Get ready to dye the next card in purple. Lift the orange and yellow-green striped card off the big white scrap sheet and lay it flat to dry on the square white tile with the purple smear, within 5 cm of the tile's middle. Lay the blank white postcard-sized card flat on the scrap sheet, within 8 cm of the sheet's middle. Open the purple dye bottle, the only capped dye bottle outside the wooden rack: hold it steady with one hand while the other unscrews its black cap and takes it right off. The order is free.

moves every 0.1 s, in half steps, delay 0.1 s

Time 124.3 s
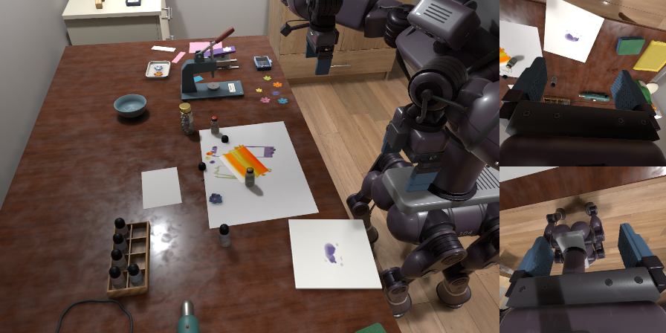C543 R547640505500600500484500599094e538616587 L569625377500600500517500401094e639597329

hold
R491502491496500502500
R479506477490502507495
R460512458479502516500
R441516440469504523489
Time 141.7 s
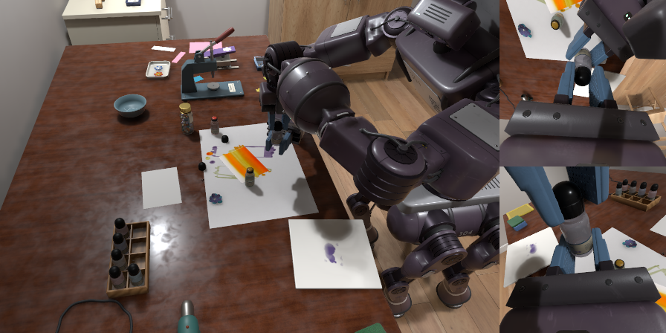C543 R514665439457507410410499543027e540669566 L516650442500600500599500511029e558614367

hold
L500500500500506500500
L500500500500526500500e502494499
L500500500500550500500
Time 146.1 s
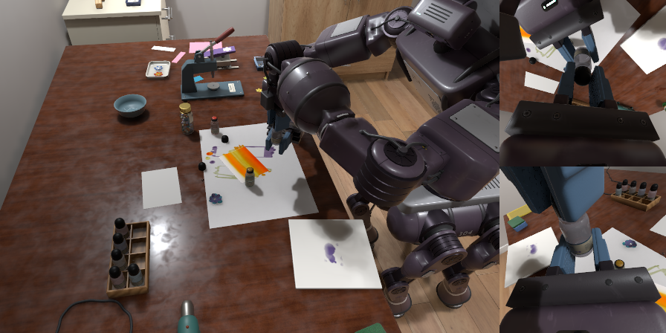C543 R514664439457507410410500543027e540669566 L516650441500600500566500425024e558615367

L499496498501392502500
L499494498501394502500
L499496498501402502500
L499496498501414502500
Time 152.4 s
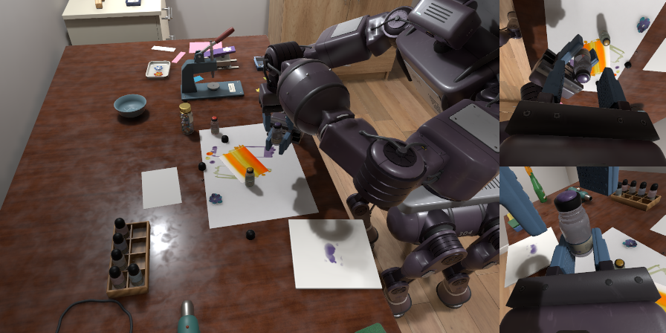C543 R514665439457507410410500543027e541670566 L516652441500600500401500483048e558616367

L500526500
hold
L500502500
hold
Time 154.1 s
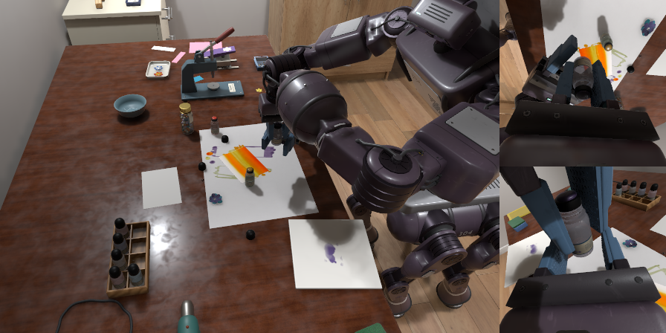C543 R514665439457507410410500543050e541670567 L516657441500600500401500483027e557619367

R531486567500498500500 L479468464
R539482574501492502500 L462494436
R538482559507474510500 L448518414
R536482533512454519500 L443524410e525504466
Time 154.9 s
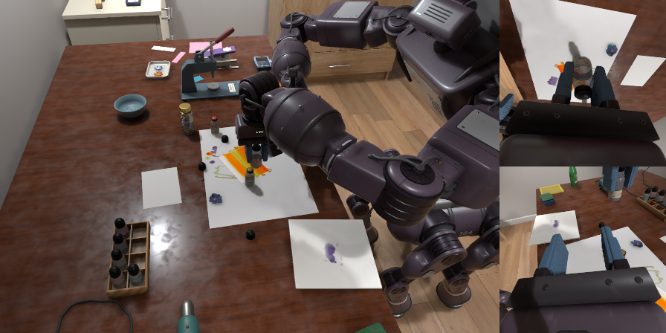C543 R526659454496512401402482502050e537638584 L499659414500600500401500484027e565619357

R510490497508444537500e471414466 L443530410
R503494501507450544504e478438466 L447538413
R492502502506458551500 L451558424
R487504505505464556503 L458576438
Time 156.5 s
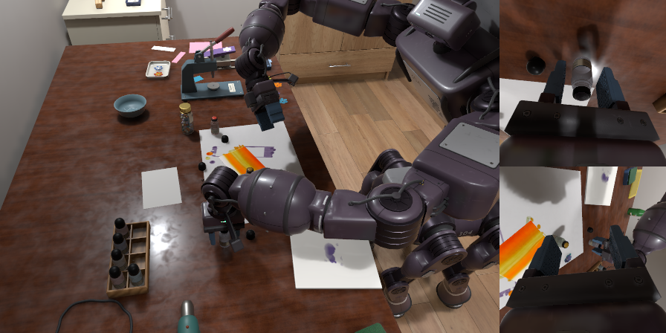C543 R513662459534566432533425443071e529612569 L484698388501600500401501484046e564636360

R474508511504452546500e493490479
R473508510504452546500e495488478
R474506511503450544500e495490478
R476506510505448543505
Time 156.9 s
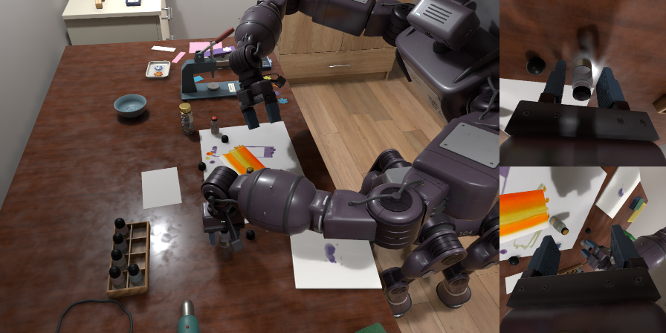C543 R508663462530577444571443459074e527610565 L484698388501600500401501484046e564636360

R473508512505448540500
R472510510507446539503
R473506512506446537500 L500500500
R474504511507444535503
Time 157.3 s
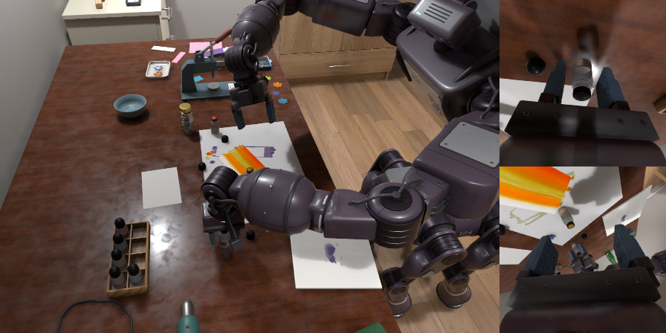C543 R502665464524588460595471493082e526609560 L484698388501600500401501484046e564636360

R474506511508442532500
R472508510510442531500e494490476
R472506510510444528500e495488478
R476504510509450525503e496490480
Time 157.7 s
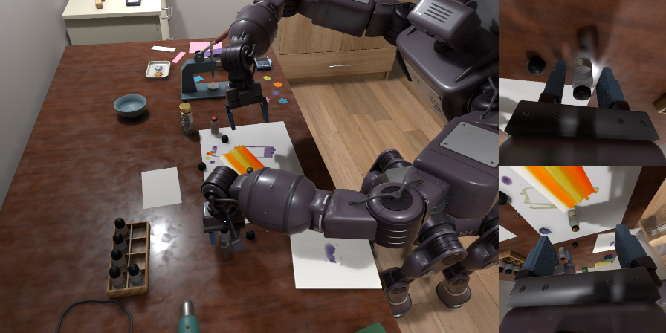C543 R496666467517595473595491531085e525608555 L484698389501600500401501484046e564637360

R481502508508458519500
R486502507507470514500
R492502502504484507500
hold
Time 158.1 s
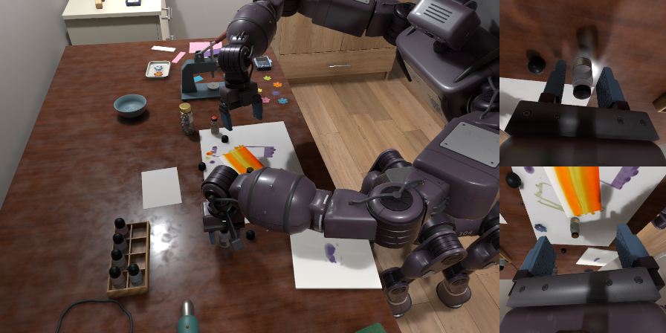C543 R493667468512598483584500555088e525607553 L484698388501600500401501484046e564636360

R500500500500500500500
hold
hold
L500482500
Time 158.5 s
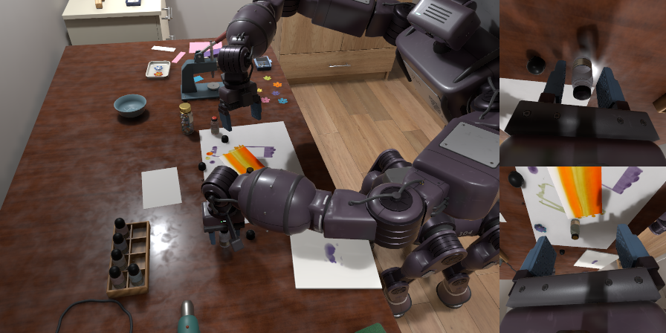C543 R493667468511598483583500555088e525607553 L484698388501600500401501484046e564636360

L501458502
L500428500
L503414501
L510404506498498505500
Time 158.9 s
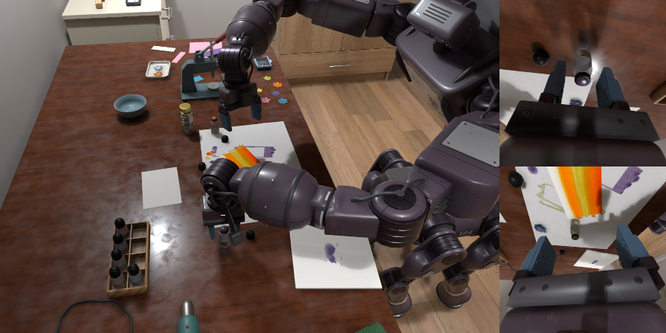C543 R493667468511598483583500555088e525607553 L484690389501600500401501484046e564633359

L519406519497498511500e518452475
L537428539496498522500e532460463
L554458560494498532500
L566484574493496538500
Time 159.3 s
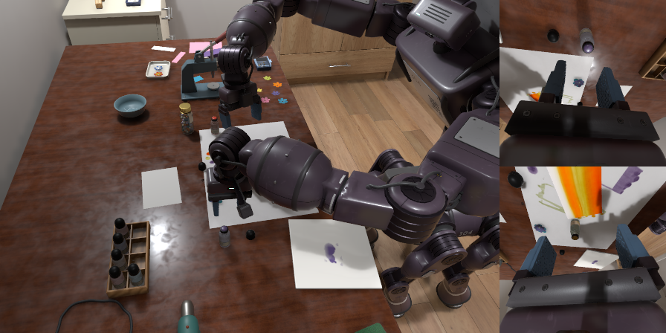C543 R493667468511598483583500555088e525607553 L487672393492600498402492483046e568624354

L568490577492496540497
L569492579493496542500
L570490576493496542500
L567492580492496540500
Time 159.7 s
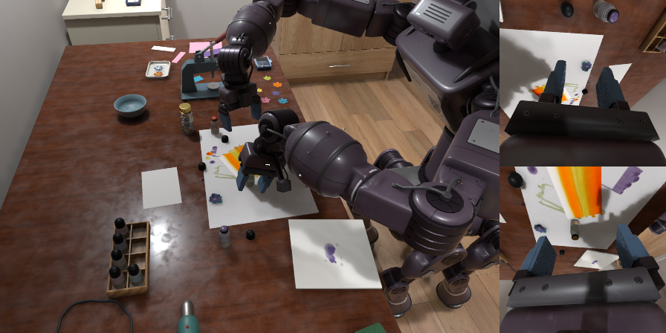C543 R493667468512598483583500555088e525607553 L502669410462592492410461481043e575623347

L562496583491496539500
L556504588491496539500
R500504500 L548512590493496538500e448534552
R500516500 L534524595493498533500
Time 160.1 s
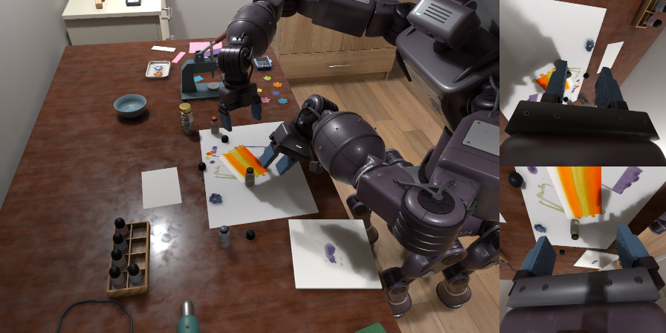C543 R493667468511598483583500555088e525607553 L513668424441580486422440482043e572627350

R498536501 L519532596493498529500
R497560499 L505546595494498523500
R497574499 L495552593495500521500
R500580500 L489552587496500518500e457548590
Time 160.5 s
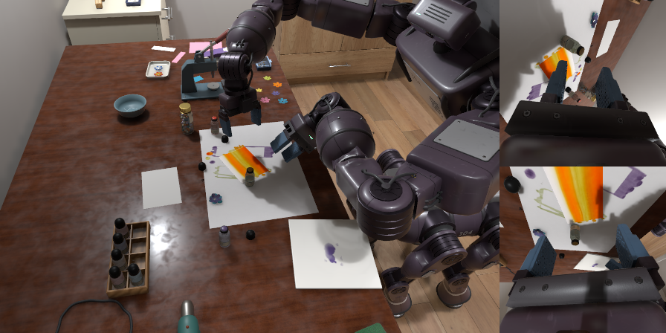C543 R493673468512598483583500555088e524611552 L518674443426565481437424484043e559637366

R500576500 L487546579497500515500
R500564500 L490536562497500511500
R500548500 L494530544497502508500
R500526500 L497516524
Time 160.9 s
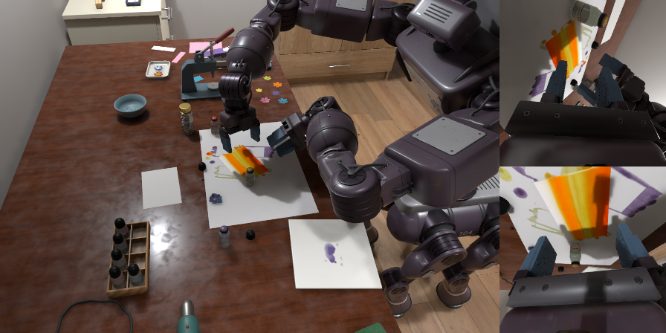C543 R493688468512598483583500555088e523619551 L516684459420556480445417486043e552646383

hold
hold
hold
hold
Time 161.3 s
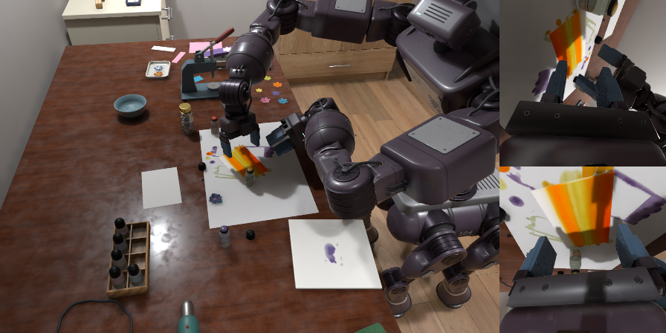C543 R493691468511598483583500555088e523620550 L516685462418554480447416487043e551648386

hold
R500516504 L500500500
R498534510e501510502
R499550514
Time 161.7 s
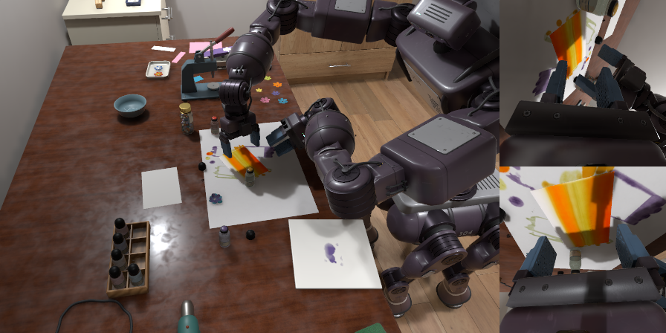C543 R493693469511598483583500555088e523622550 L516685462419555480447416487043e551648386

R497548511
R499540507
R497530504
R498518501
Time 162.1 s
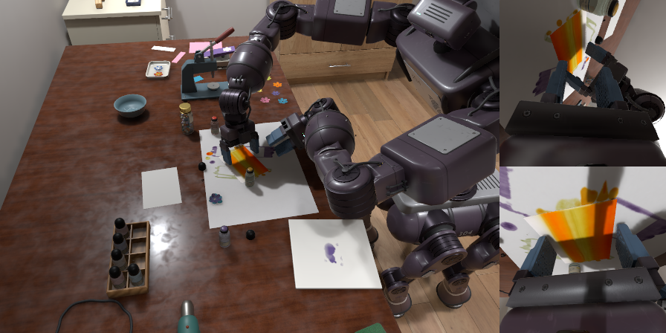C543 R492702471511598483583500555088e523625550 L516686462419555480447416487043e551648386

hold
hold
hold
hold
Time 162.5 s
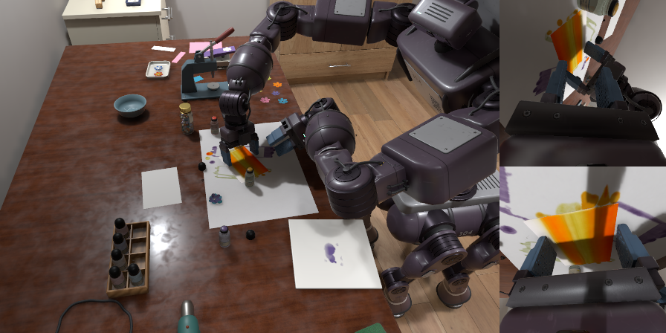C543 R492702471511598483583500555088e523626550 L516686462419555480447416487043e552648386

R501514502500500500494
hold
hold
R501512502499500498497
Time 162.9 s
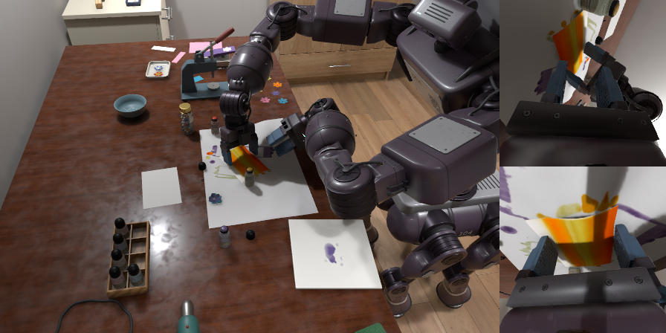C543 R492702471511598483583500555083e523626550 L516686462419555480447416487043e552648386

hold
R501512502501500497500
R501510502503500494500
R501508502506500490500
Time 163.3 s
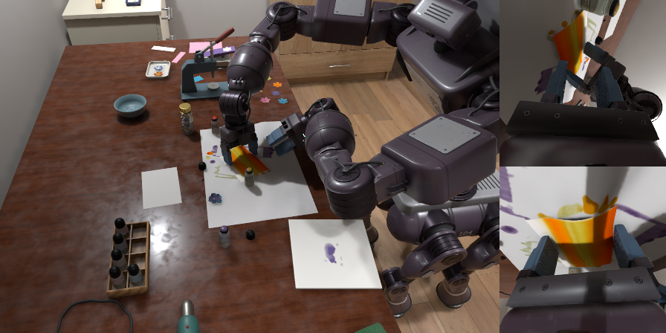C543 R492702471512598484583499555081e523626550 L516686462419555480447416487043e551648386

hold
hold
R498502501500500500500
hold
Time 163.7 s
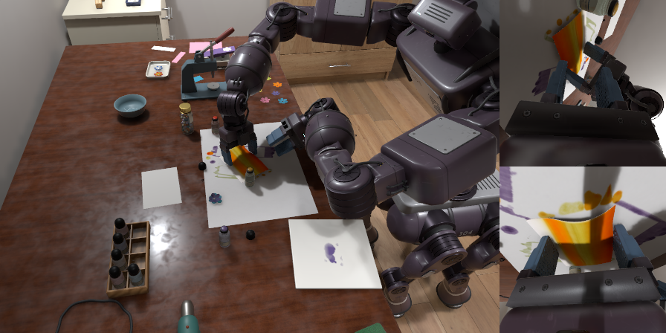C543 R492702471514598485583497556080e523626549 L516686462419555480447416487043e551648386

hold
L500500500
R502502499
hold
R502504499502500495500
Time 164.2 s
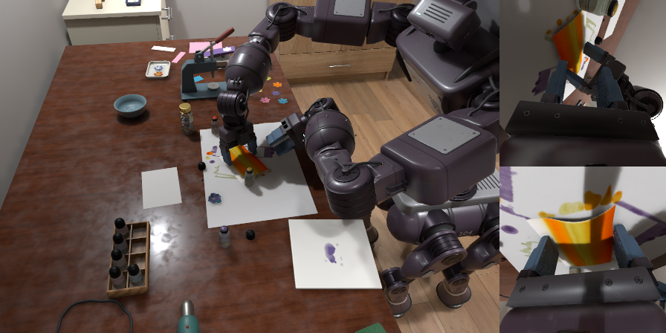C543 R492702471513598485583497556080e523626549 L516685462419555480447416487043e551648386

R504508500503500489500
R504508500510500481500
R503504501516500475500
R502500499520500469500
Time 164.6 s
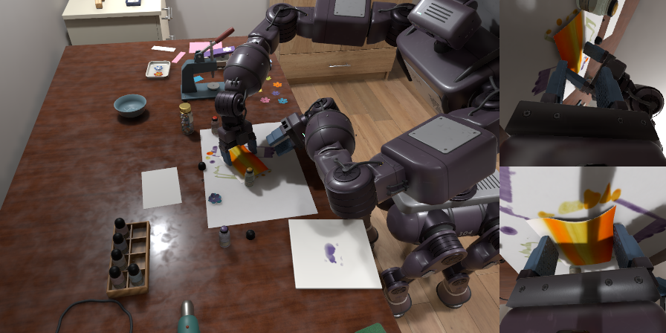C543 R492701471519597487583491555081e523626547 L516685462419554480447416487043e552647386

R500500500521498466500
R500502500520498469500
R502504499516498475500
R502508499511500483500
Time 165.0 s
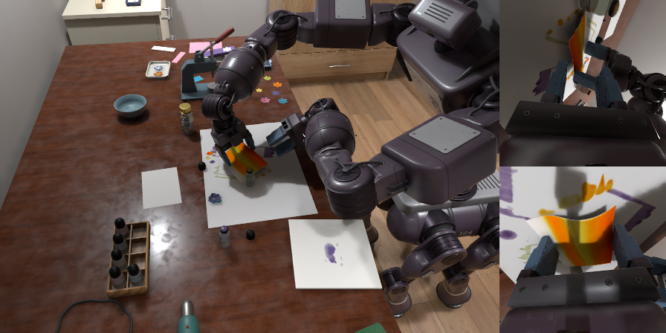C543 R491699470536593499579470553080e522628537 L516686462419555480447416487043e552648386

hold
R505512502503500494503
R505514502502500495503
hold
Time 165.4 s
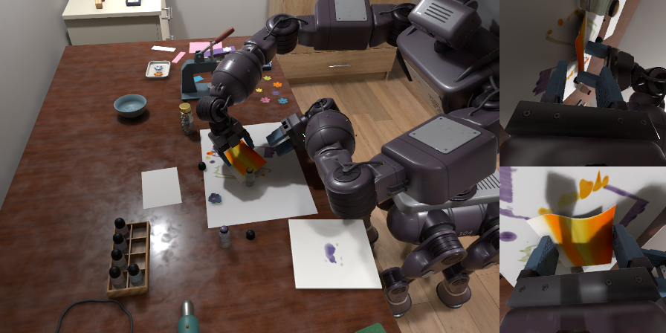C543 R491698470541591503578464551080e522629533 L516686462419555480447416487043e552648386

hold
R503514501502498495497
R503514501502498495490
R503514501500498496497
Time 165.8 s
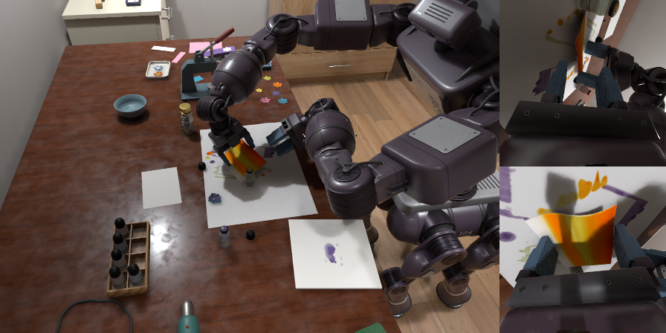C543 R491698470541591503578463551082e522628533 L516686462419555480447416487043e552648386

R503514501500500496490
hold
R505512502502500495510
R504512503
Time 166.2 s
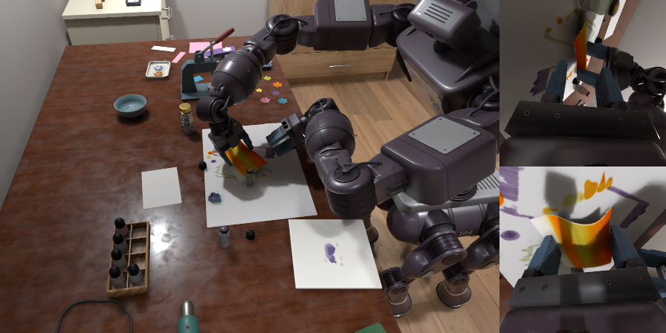C543 R491698470541591502578463551072e522629533 L516686462419555480447416487043e551648386

L496504500
L487514500
L475526500
L460538496
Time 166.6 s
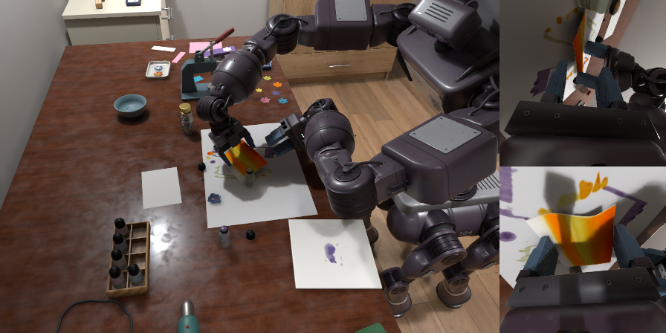C543 R491698470541591503577463551081e522629533 L514687463418554480447416487043e552648386

L449538493
L443528491
L445516490e497494499
L451508489e497490499
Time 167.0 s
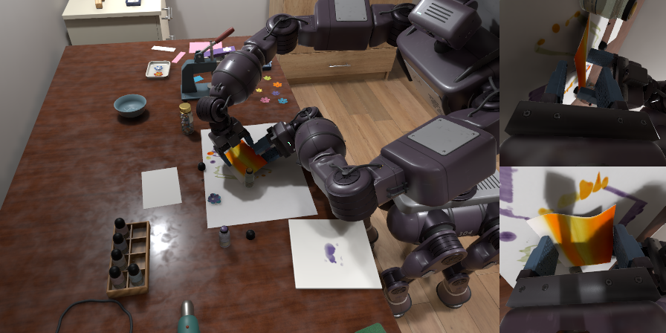C543 R491698470541591503578463551081e522629533 L505693461419555480447416487043e552650386

R504514503501500497513 L461504491e497490499
R506512503 L478502493
R508510507 L490502498
R512508510
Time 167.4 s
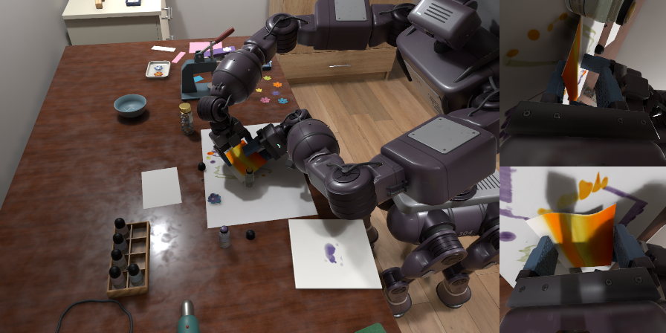C543 R492698470541591502578464551082e522628534 L498694460419555480447416487043e552649386

R512502510
R501488506501500497500
R489464501 L500502500500500500460
R480428501498502501500 L500498500500500500460
